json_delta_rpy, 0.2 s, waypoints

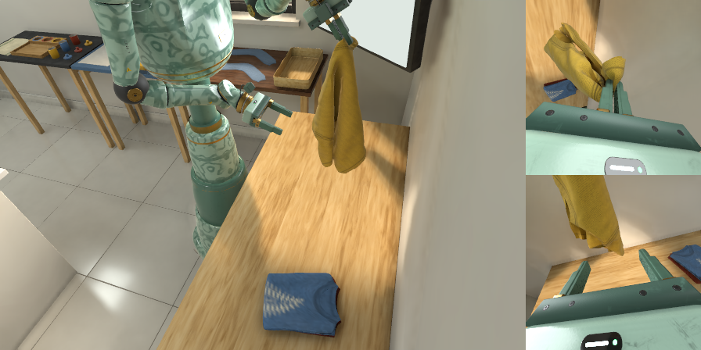R 345 -80 361, 94 -4 -34, -4 -100 1, 87. L 512 -31 614, 58 -7 -81, 82 2 58, 5. Base. Camera 634 -915 1015, -30 64 -71, 94 34 -9

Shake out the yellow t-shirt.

{"right": {"position": {"x": 19.5, "y": 9.2, "z": -3.3}, "rotation": {"roll": 0.4, "pitch": 1.5, "yaw": -3.7}, "grip": 0.76}, "left": {"position": {"x": 0.1, "y": 0.2, "z": 0.2}, "rotation": {"roll": -0.1, "pitch": 0.0, "yaw": 0.1}, "grip": 0.03}}
